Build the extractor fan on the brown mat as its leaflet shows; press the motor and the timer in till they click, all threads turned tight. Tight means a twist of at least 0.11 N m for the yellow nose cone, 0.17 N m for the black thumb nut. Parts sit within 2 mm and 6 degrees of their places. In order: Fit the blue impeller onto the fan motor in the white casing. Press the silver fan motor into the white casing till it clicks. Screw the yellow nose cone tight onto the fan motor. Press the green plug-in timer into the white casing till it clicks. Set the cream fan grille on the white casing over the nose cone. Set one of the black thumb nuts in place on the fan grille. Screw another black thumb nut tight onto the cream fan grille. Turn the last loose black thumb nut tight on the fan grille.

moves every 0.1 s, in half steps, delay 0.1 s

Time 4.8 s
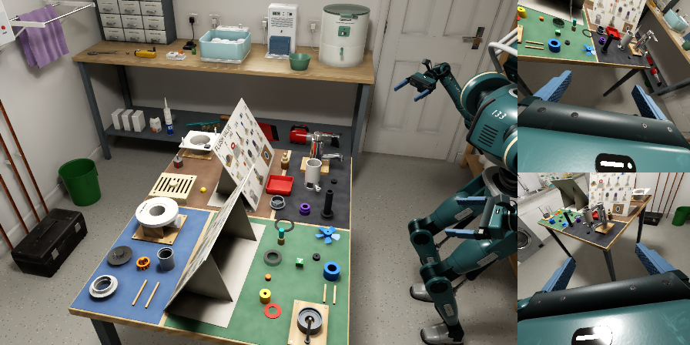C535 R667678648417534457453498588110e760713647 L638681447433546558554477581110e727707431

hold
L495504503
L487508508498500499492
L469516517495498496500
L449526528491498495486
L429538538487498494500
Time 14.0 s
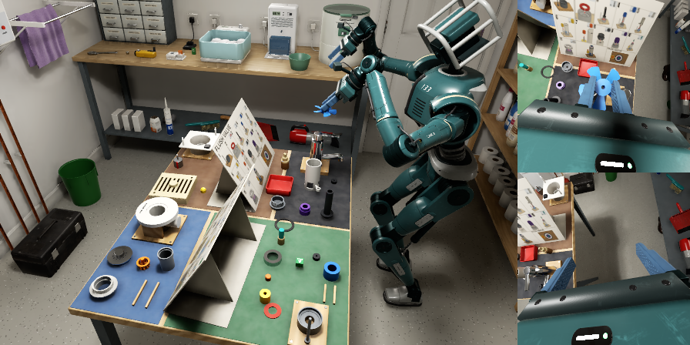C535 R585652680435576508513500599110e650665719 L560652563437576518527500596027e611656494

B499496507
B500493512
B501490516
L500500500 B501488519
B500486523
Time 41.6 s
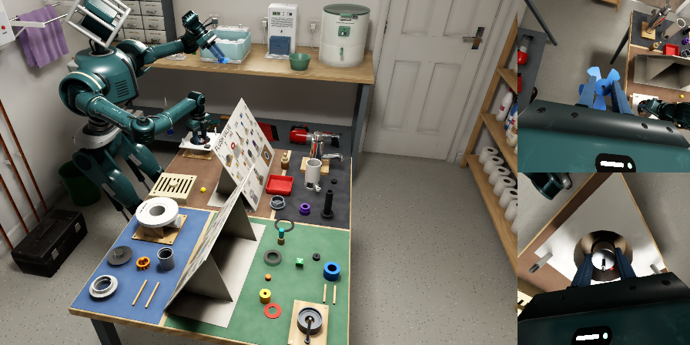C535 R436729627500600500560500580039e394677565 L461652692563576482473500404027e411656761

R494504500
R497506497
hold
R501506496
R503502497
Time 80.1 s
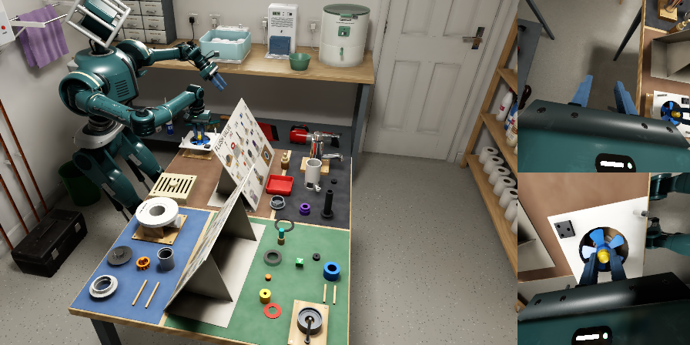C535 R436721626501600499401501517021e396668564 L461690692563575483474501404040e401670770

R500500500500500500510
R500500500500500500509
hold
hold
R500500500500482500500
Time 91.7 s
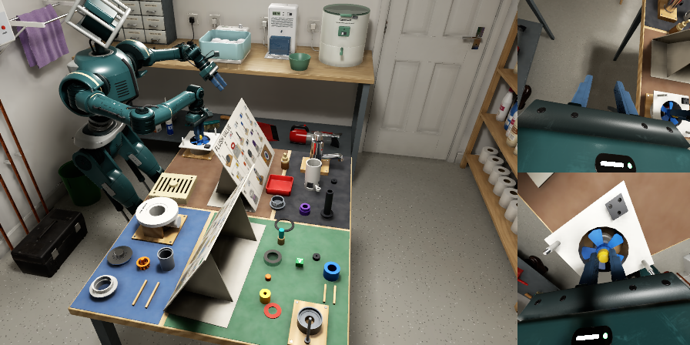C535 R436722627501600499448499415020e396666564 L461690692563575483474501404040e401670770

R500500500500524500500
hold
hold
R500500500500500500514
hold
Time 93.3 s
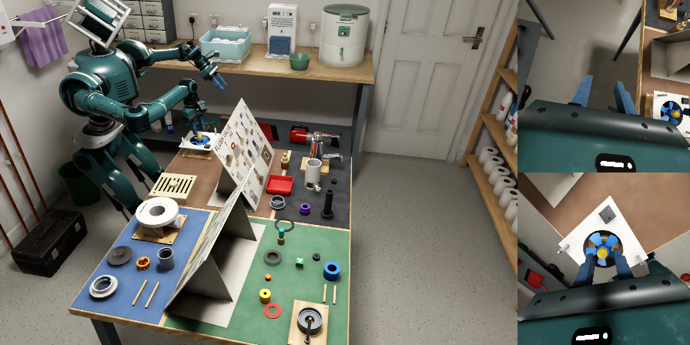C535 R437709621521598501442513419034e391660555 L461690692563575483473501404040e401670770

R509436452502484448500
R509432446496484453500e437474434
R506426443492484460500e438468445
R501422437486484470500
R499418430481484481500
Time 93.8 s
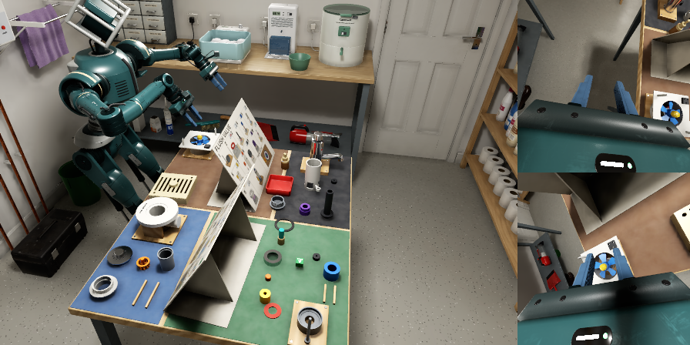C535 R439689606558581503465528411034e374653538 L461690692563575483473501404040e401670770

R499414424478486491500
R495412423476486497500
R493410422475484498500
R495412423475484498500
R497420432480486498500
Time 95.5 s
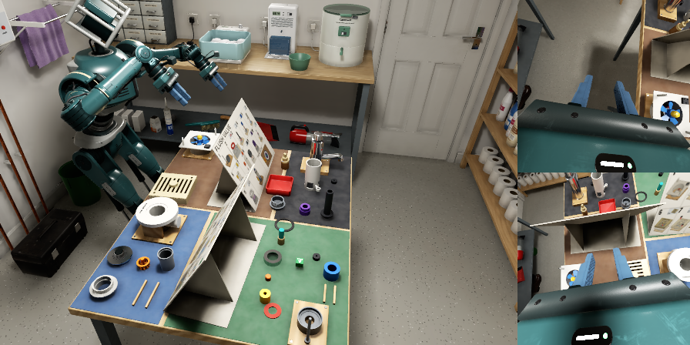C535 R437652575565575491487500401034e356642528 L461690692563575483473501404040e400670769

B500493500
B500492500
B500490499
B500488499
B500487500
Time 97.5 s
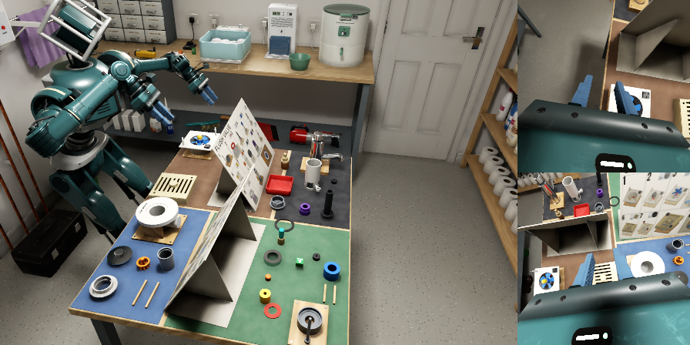C535 R427652532565576491487500401034e345642485 L452690649563575483473501404040e392670725

B500467499
B500466499
B500465499
B500464499
B499464499
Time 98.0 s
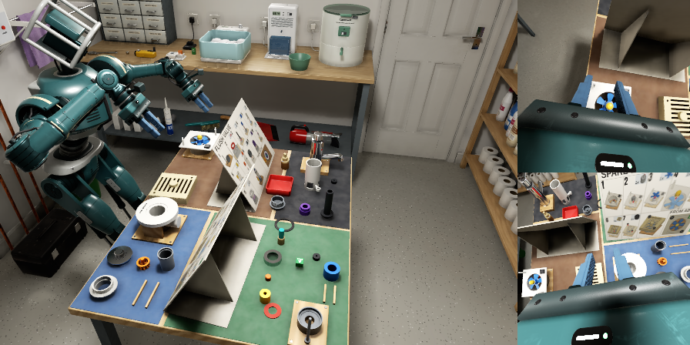C535 R423652513565575491486500401034e341642466 L448690630563575482472501404040e388670706

B499463499
B500463499
B500462499
B500461499
B499461499
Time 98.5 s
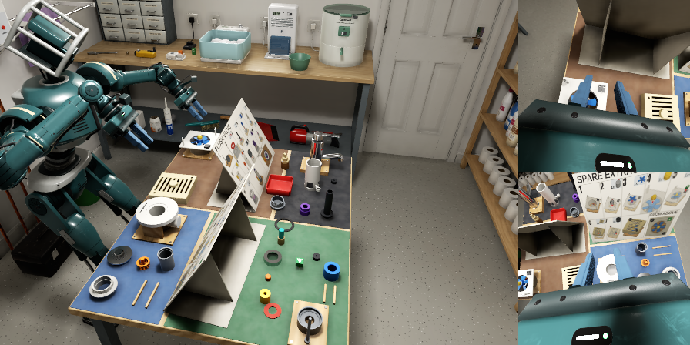C535 R418652492565576491486500401034e336642445 L443690609563575482472501404040e384670685

B499461499
B500460499
B500460499
B500460499
B500460499
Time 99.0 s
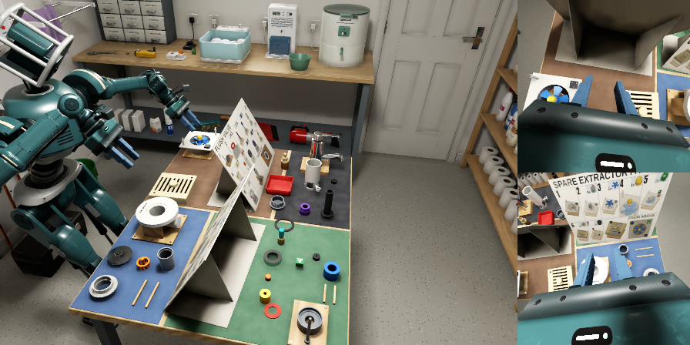C535 R413652470565576490485500401034e330642424 L438690587563575482472501404040e379670664

B499460499
B499459499
B500460499
B500460499
B500460499
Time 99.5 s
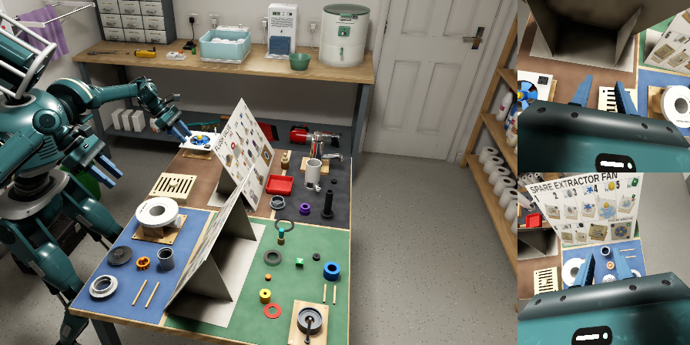C535 R407652448565575490485500401034e324642402 L433690565563575482471501404040e375670641

B499461499
B499461499
B500461499
B500462499
B500462499
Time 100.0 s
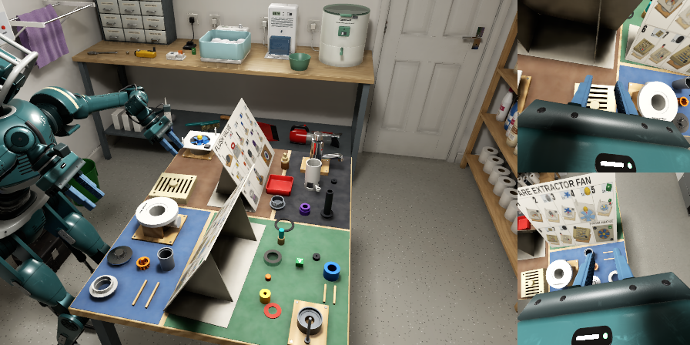C535 R402652426565575490485500401034e319642380 L428690543563575481471501404040e370670620

B500462499
B499464499
B499465499
B500465499
B500465499
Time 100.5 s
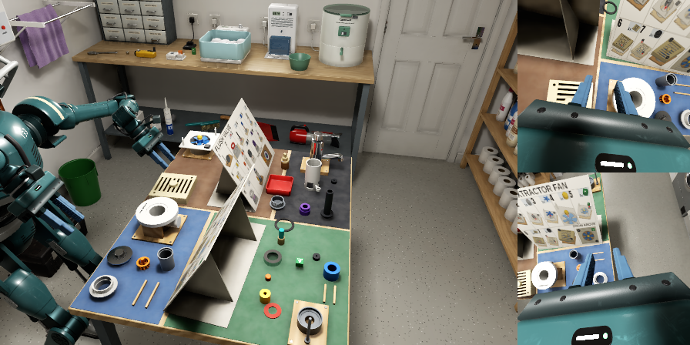C535 R397652406565575489484500401034e313642361 L424690523563575481471501404040e366670600

B500466499
B500468499
B500469499
B499470499
B499470499
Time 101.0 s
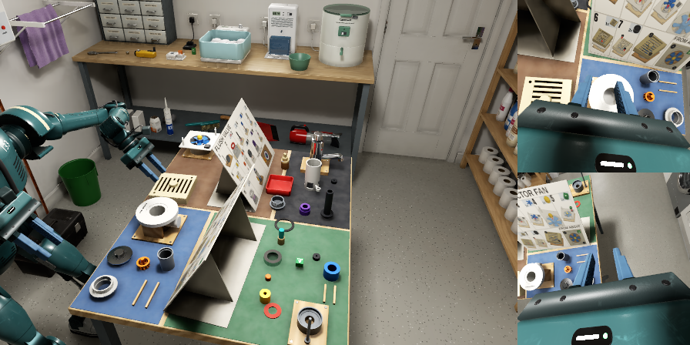C535 R392652388565575489484500401034e309642343 L420690504563575481470501405040e362670582

B500471499
B500473500
B500474500
B500475499
B500477499
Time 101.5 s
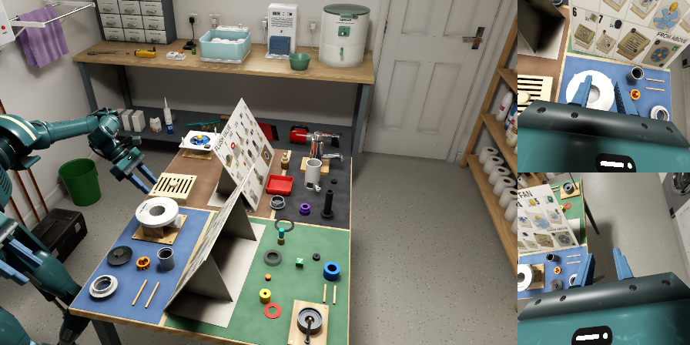C535 R388652373565575489484500401034e305642328 L416690489563575481470501405040e358670567

B500478499
B500479500
B499481500
B499482500
B500484499
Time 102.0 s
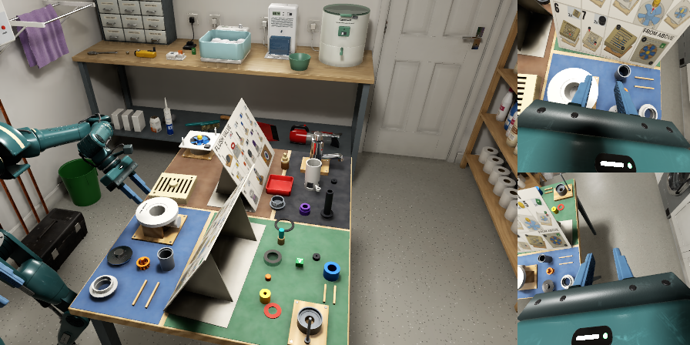C535 R385652361565575489483500401034e302642317 L413690478563575481470501405040e356670556

B500485499
B500486500
B500488500
B500490500
B500491500
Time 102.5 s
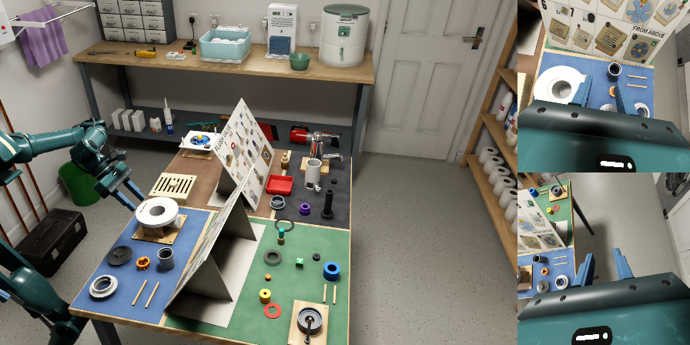C535 R383652354565575489483500401034e300642310 L411690470563575481470501405040e354670549

B500492500
B500494499
B500496499
B500497500
hold
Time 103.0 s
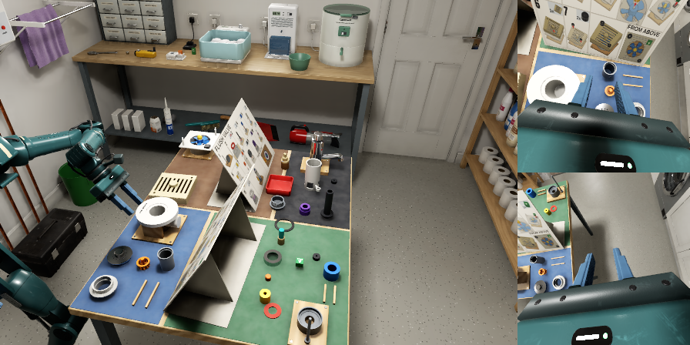C535 R382652350565575489483500401034e299642307 L410690466563575480469501405040e353670546

B500499502
B500497505
B500494510
B500492514
B500489518
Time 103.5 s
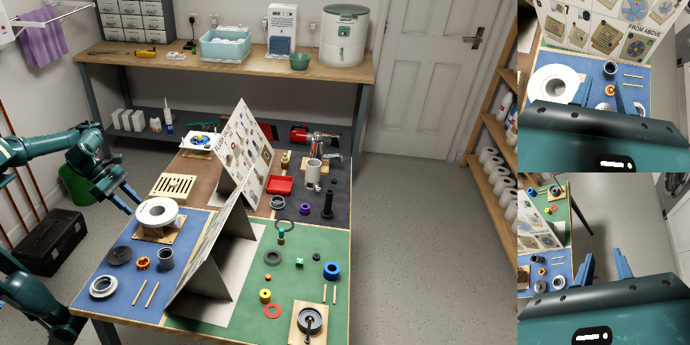C535 R383652351565575490485500401034e302642306 L409690468563575482472501404040e350670546

B500486522
B500484526
B501482529
B501480533
B501478537
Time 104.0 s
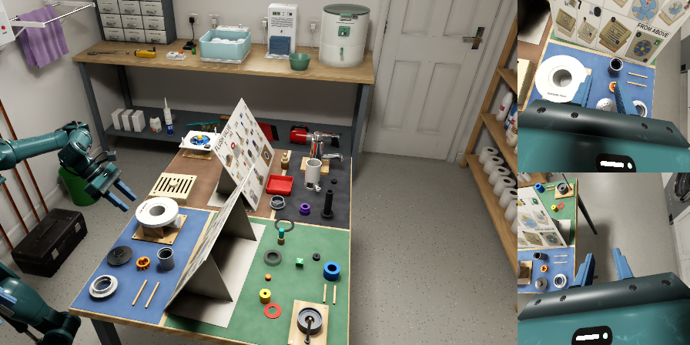C535 R390652353566575497495500400034e314642300 L404690472565575488481501402040e336670544

B501476540
B501474543
B501472546
B501470549
B501469552
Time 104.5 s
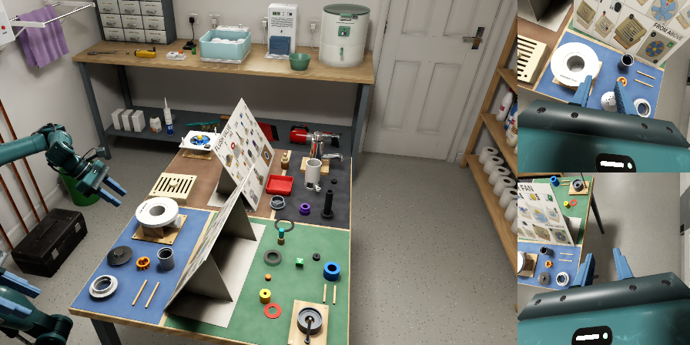C535 R400652359565576507512500401034e335642294 L394690479566575499497501400040e315670538

B502467554
B502466556
B502465558
B502464560
B502462562
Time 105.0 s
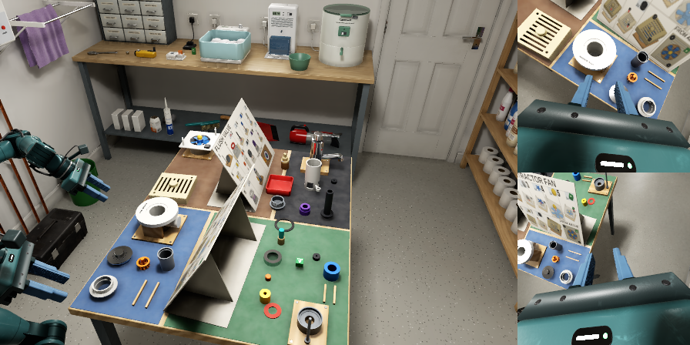C535 R411652369562576521533500406034e362642292 L380690485564575513519501402040e289670526

B502462563
B502462563
B502461564
B502461565
B503461565
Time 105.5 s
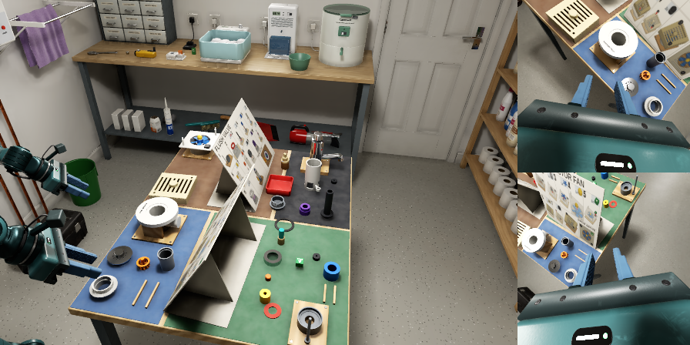C535 R421652383555576536555500416034e393642296 L363690488559575528543501409040e265670505

B503460565
B502461564
B502462563
B502463562
B502463561
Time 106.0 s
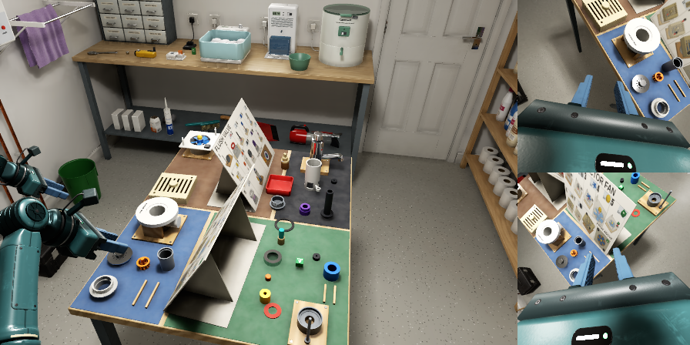C535 R428652400544575548574500432034e421642308 L345690486550575542564501423040e246670479

B502463560
B502465557
B502466556
B502468554
B501469552
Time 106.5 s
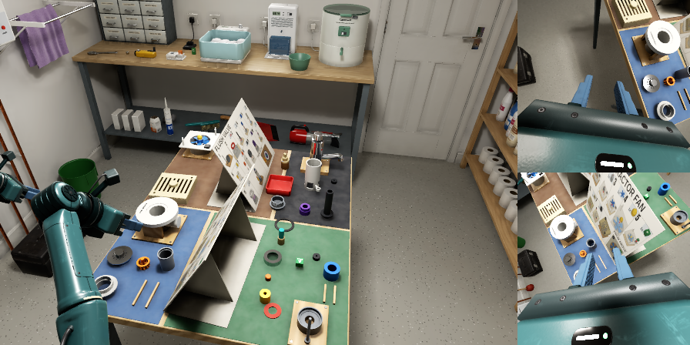C535 R430652416532576557587500451034e444642325 L330690481540575552579501439040e235670452

B501471548
B501472546
B501474543
B501476540
B501478536
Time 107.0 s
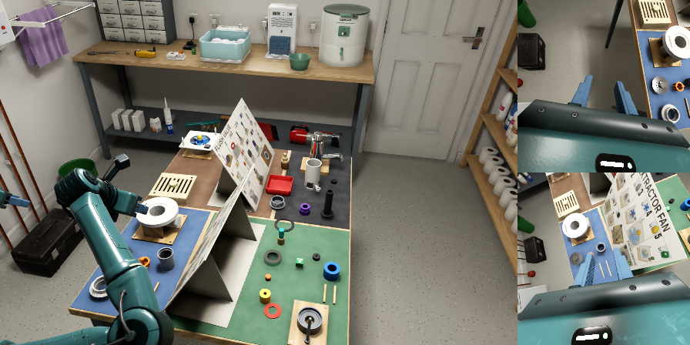C535 R429652428522576562594500467034e459642341 L319690475530575559589501454040e231670430

B501480532
B500482529
B500485526
B500487521
B500490517
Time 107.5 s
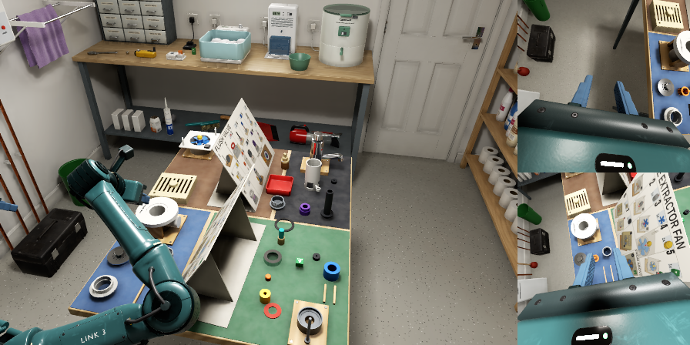C535 R427652436514575564598500478034e466642352 L313690470523575562594501465040e230670416

B500492513
B500494509
B500497505
B500498502
B500495500
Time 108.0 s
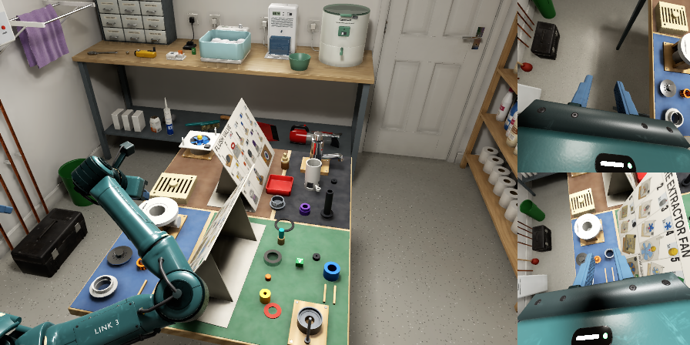C535 R427652439512575564598500482034e468642355 L311690468520575562595501468040e230670412

B500489500
B500482500
B500476500
B500472501
B500469501
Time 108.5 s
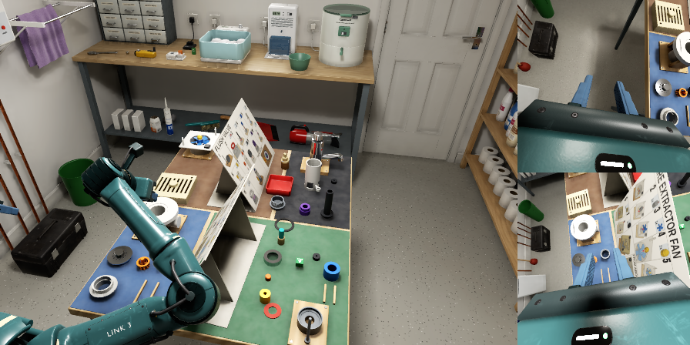C535 R435652436512575564598500482034e479642352 L319690466520575562595501468040e240670410

B500468501
B500467500
B500466500
B500467501
B500470501
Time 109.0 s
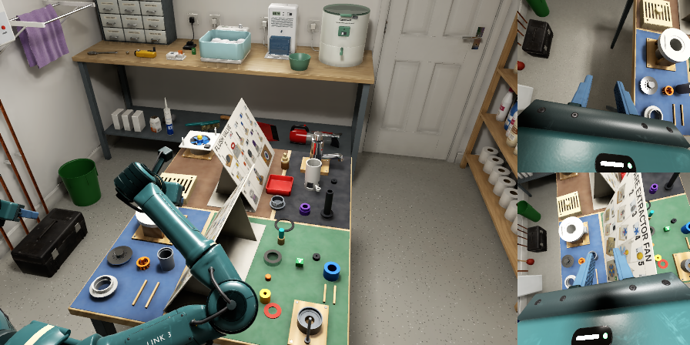C535 R453652432512575565598500482034e496642348 L337690461520575562595501469040e258670405

B500474500
B500479500
B500485500
B500490500
hold
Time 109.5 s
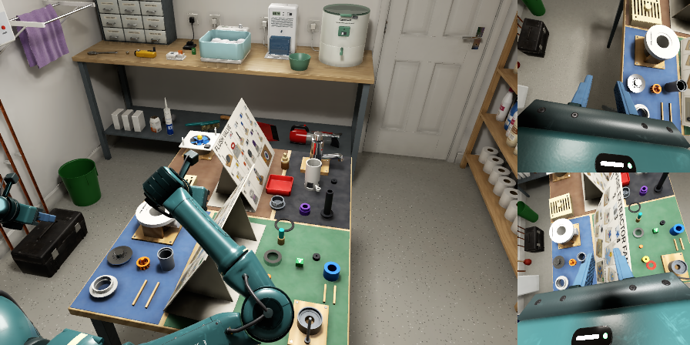C535 R465652429512575565598500482034e507642345 L349690458520575563595501469040e269670402

hold
hold
hold
hold
hold
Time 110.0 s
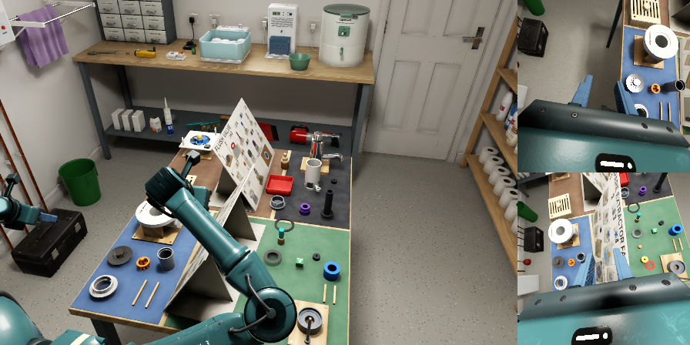C535 R465652429512575565598500482034e507642345 L349690458520575563595501469040e268670402

hold
hold
R513500504499502497500
R529500507
R550500514495504494500
R576500520495506490500
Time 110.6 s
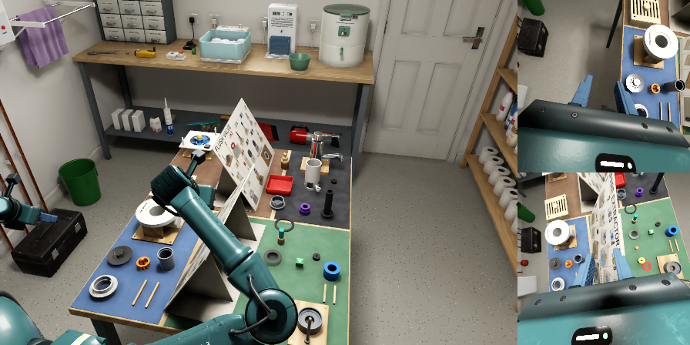C535 R471652431515576563598497480034e507643345 L349690458520575563595501469040e269670402

R596502528495508488500
R611502533494510486503
R616502533496510486500
R614506532498510487500
R604522529499510489500
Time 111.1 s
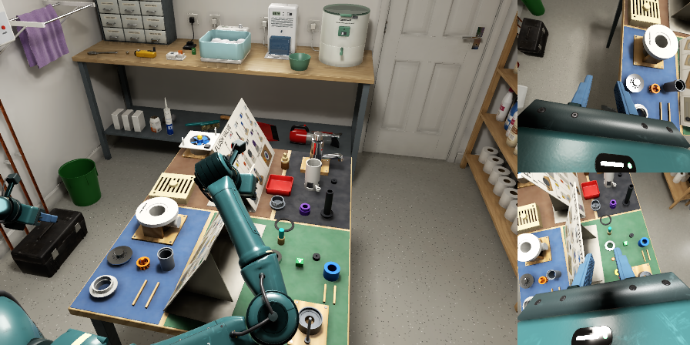C535 R501653439530576557595484472037e508645345 L349690458520575563595501469040e269670402

R588542526500508494500e503514497
R571568522502506501500e507520485
R555588518503504505503
R544604514504502508500
R538612512503502509500
